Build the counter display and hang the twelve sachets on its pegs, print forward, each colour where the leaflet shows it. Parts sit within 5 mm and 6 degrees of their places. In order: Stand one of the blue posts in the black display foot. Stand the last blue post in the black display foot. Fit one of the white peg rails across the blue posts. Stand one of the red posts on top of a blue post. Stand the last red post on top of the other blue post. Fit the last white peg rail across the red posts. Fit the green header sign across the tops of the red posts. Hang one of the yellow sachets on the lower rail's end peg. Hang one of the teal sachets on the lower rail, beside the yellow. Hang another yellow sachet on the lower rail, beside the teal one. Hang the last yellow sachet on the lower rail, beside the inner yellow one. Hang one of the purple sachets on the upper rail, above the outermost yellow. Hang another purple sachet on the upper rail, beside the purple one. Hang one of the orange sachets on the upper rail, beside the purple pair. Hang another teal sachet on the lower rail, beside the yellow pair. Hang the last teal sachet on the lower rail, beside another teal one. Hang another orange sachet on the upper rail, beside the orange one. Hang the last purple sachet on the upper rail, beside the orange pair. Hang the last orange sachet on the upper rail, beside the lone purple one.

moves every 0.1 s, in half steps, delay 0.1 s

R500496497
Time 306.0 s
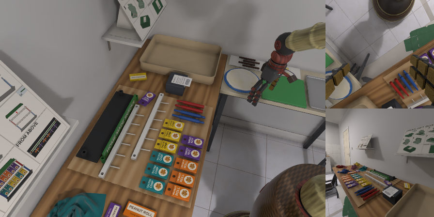C550 R617693436500600500422500438132e637560355

B502499502
B506496508
R500498500 B512491517
B519487526
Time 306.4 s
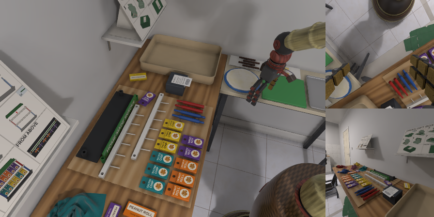C550 R614693437500600500423500436132e636560357

R502500503 B525483534
B531480542
B536476549
B541474554
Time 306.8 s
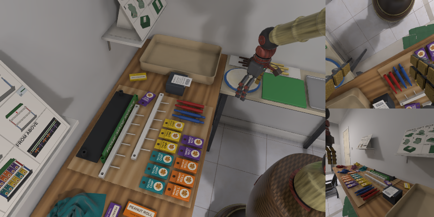C550 R599693447500600500430500428132e630561370

B544472558
B546470561
B548469564
B549469564
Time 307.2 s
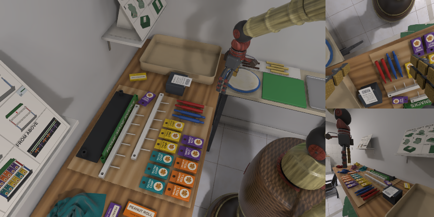C550 R575693458501600500443500418132e619560387

B548470563
B546471561
B543473558
B540474554
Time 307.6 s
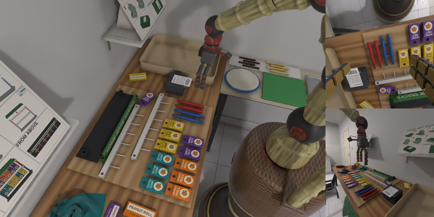C550 R549693465501600500458500409132e604560402

B536477548
B531480541
B524484533
B518487524
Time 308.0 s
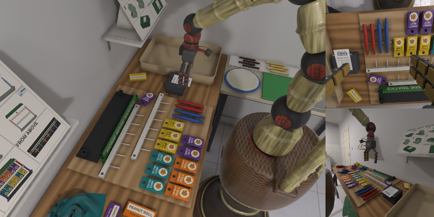C550 R531694467501600500469500405132e593560411

B512492516
hold
hold
hold
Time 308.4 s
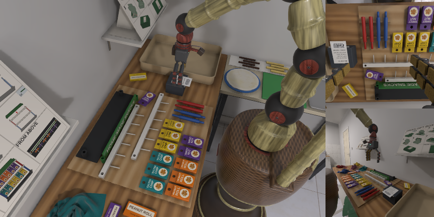C550 R526693467501600500472500404132e590560413

hold
hold
R502508500500500500460
R510518498500500498460
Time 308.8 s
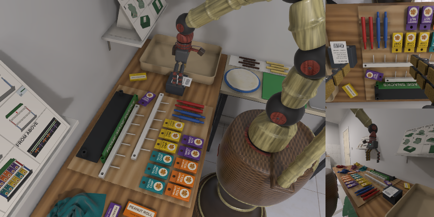C550 R526693467500600500472500404132e590560413

R518538493498500496460
R524556493498500494500
R532584493498502492500
R538602493498502492460
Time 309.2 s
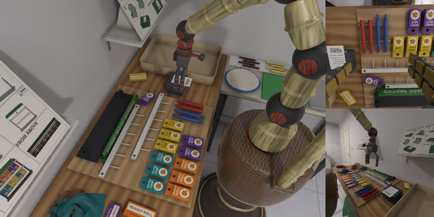C550 R531705466505600498472500404119e585564417

R542612491498502490460
R544610489498502490460
R540602489498500490460
R534588491500500494460
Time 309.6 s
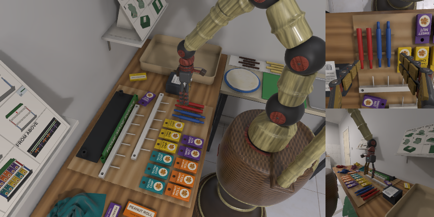C550 R539728464512599496470499404082e576573427

R528570493500500494460
R524554493500502496460
R514534496500502498460
R510520496
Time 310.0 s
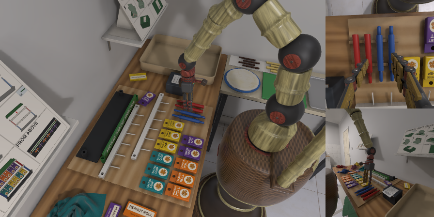C550 R543740463515599495470500405046e570580433

R504506498500500500500
hold
hold
hold
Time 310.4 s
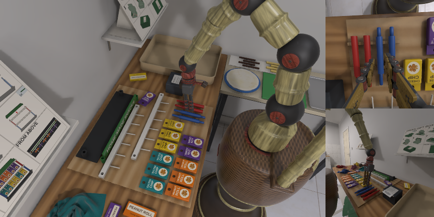C550 R543741463515599495470500405024e570580433

hold
hold
R502494498
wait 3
R504506496
R506518496
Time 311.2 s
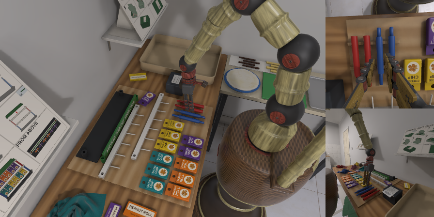C550 R543741463515599495470500405024e570580433

R508536494
R510548496
R510550496
R508544496
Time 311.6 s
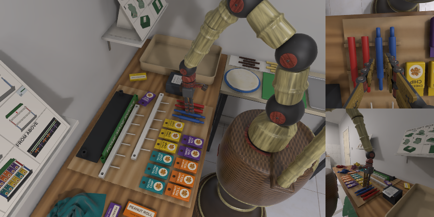C550 R545749462516599494470499405024e566586437

R506528496
R506518496
hold
hold
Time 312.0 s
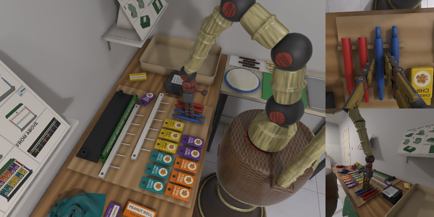C550 R546755462515599495470499405024e564590439

hold
hold
R502498498500500500476
hold
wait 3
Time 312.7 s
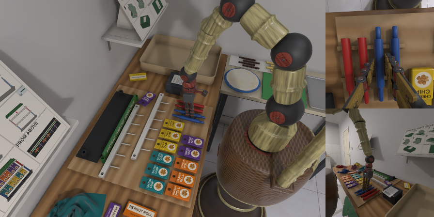C550 R546756462515599495470499405022e564590439

hold
hold
hold
hold
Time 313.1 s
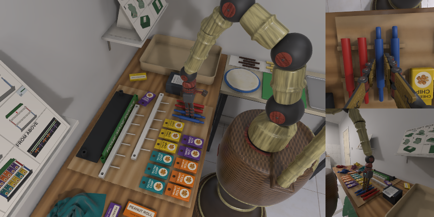C550 R546756462515599495470499405019e564590439

hold
R500494498
R500486498
R500474498
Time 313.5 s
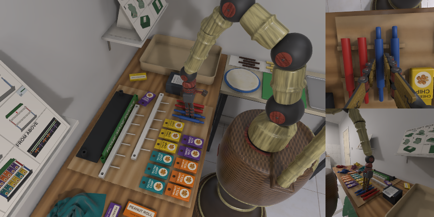C550 R546755462515599495470499405018e564589439

R498454500502500500500
R488438502504498502500
R464436505506498508500
R438444508508500514500
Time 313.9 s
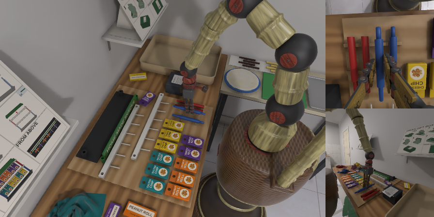C550 R544746463514599497470501404018e568584435

R406452515509502522500
R385456519509502530500
R373460520511504532500
R369462522515504532500
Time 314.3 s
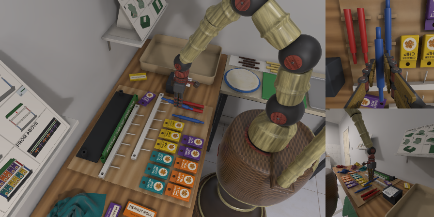C550 R524737466499600503469502405018e569579430

R367468520517506532500
R365472520517506532500
R365476520515506532500
R365476522513506534500
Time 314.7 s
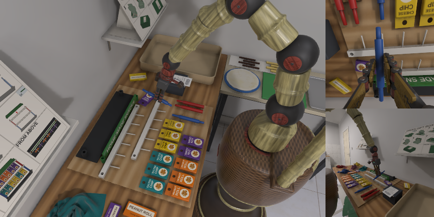C550 R494731470477596516464506407018e563580425

R367480522511508534500
R369480520511508534500
R380484518509508532500
R394484515507508528500
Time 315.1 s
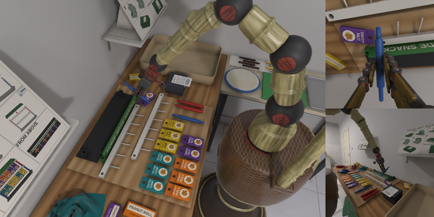C550 R468728475459588524457504410018e555586425

R416486510505506524500
R434488508505504520500
R458492505502502514500
R474494505502502508500
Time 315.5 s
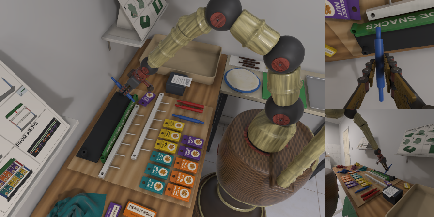C550 R453726477448581527454501411018e550590426

R490496500500500504500
Re480500509
R502496500
Re482496509
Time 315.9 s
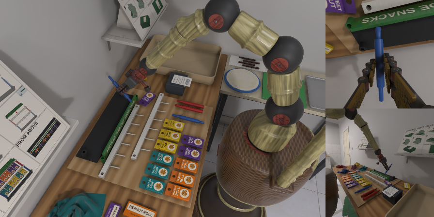C550 R452726477447580528454500411018e550591426

Re482496509
Re482496509
Re482496509
Re484496508
R504496502
Re482498511
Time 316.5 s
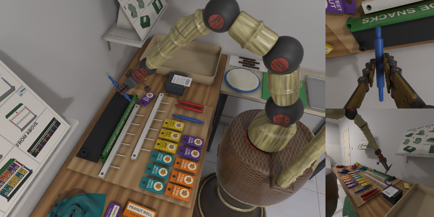C550 R452726477447580528454500411018e550591426

Re482498509
Re480498509
Re480498509
Re480498509
Re480498509
Re480498509
R502496502500500502500
R502496506502500506500
R500496512506500512500
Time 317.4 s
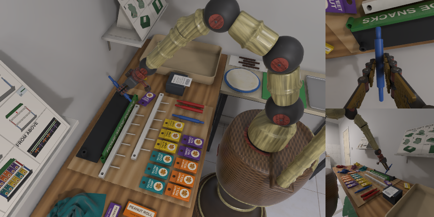C550 R452726477447580528454500411018e550591426

R501496520511502518500
R499496528515502524500
R499496534519504529500
R497496540521502535500
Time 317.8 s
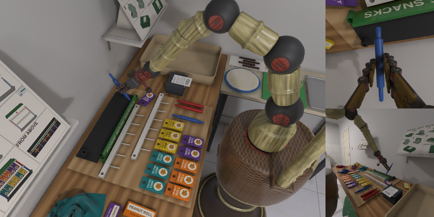C550 R451726481437570534453501412018e550594428

R497496540521500537500
R497496538517494538500
R497494536515488538500
R497492532513482538500
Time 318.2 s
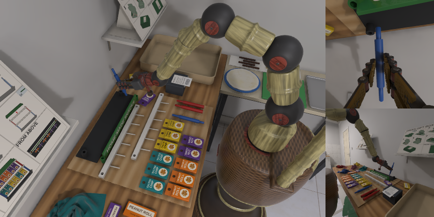C550 R450726489422548541454500411018e549603434

R499496528511480534500
R499496526511480530500
R499496522511484526500
R499502518509490522500
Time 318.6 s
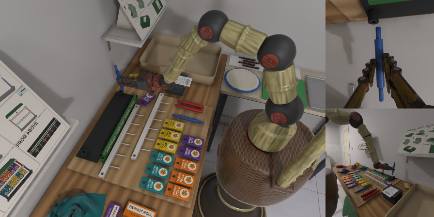C550 R449726494410529534465498407018e549612442

R494514512508494516500
R494522508
R494522504504498504500
R496512500
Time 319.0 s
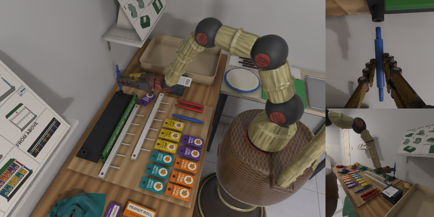C550 R448729498406517530470500405018e548623449

hold
hold
hold
R502496498
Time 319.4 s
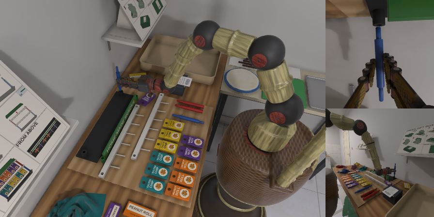C550 R447731498406516529470500405018e547624449

hold
R502496496
hold
hold
hold
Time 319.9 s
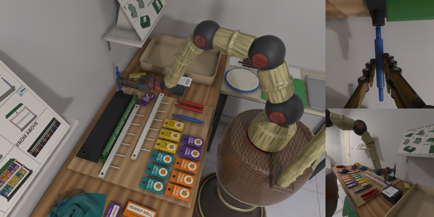C550 R447731498406516529470500405018e547624449

hold
R502498496
R504500494
R504502496
R502502498
R500504498
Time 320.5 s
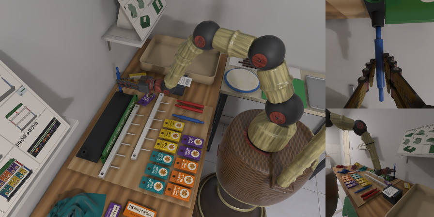C550 R448732497406516530470500405018e547625449

R500506498
R502508498
R502508498
R502508498
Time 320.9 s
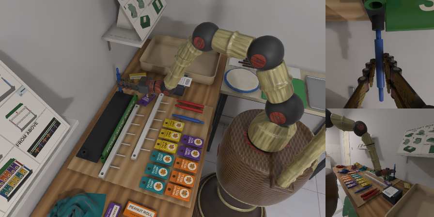C550 R448734497406516529470500405018e546627449

R502508498
R502508498
R502508498
R502508496
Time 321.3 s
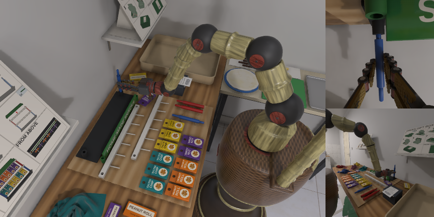C550 R448736497406516529470500405018e546629450

R502508496
R502508498
R500506498
hold
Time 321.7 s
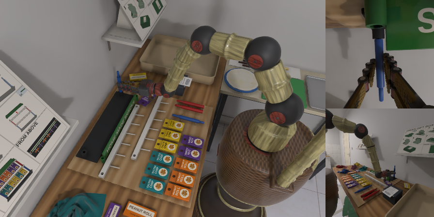C550 R448738497406516529470500405018e545631450

hold
R500496498
hold
hold
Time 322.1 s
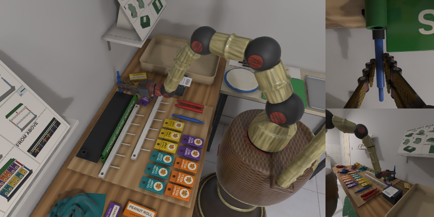C550 R448738497406516530470500405018e545631450

hold
R502496498
hold
hold
hold
R502496498500500500510
R502496498500500500509
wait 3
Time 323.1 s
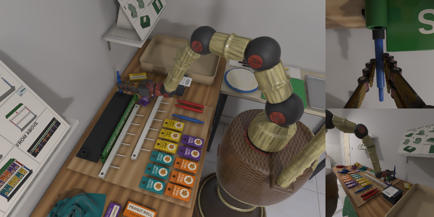C550 R448738497406516529470500405018e545631450

hold
hold
R508492494
R520490491
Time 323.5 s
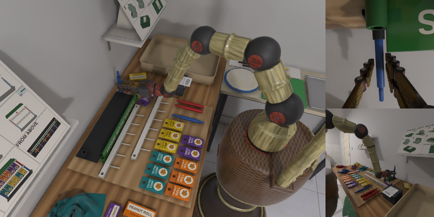C550 R448738497406516529470500405027e546630450

R540484485498502498500
R555478478498502492500
R563480472496506484500
R565490470495512476500
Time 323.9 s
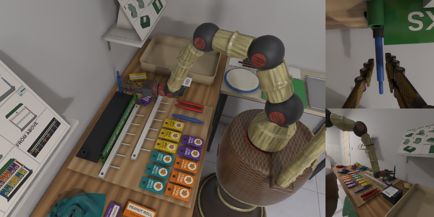C550 R456736494407520530469500405027e550622448

R569500466493520466500
R575504464495526458500
R583504460493526452500
R595506453490520446500
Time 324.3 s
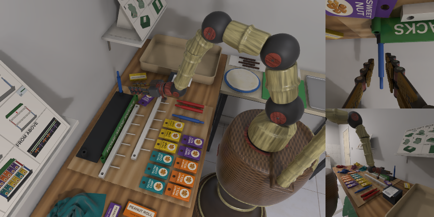C550 R470736488419542541457505410027e554605437

R603504451486510444500
R610506445480502445500
R612506445474498447500
R612506445470496447500
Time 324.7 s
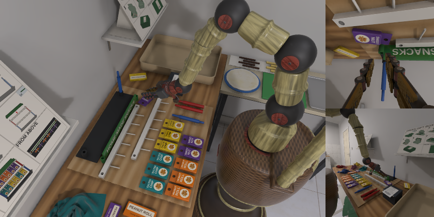C550 R491738478443572540455513412027e563589428

R612506445470494447500
R612506447468492447500
R612506445468492447500
R612504447466494449500
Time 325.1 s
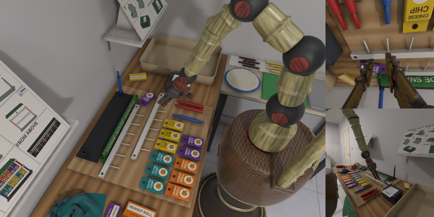C550 R510739468467591524462510408027e568581426

R605504449469494453500
R597502453473496457500
R579502462479496463500
R563500470485498468500
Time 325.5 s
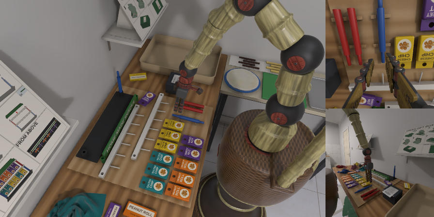C550 R533741457500600502469502405027e569578428

R541498481491498476500
R528498485494498484500
R516498492
R508498496498500496500
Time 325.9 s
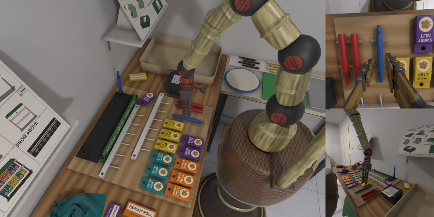C550 R540741454514599496470500404027e568578428

hold
hold
hold
hold
